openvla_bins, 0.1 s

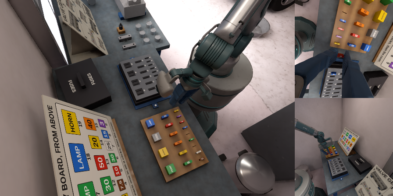R 101 13 656, -30 55 78, -87 17 -46, 18. Camera 1524, 7 -48 -88

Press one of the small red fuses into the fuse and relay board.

120 113 136 128 128 128 37
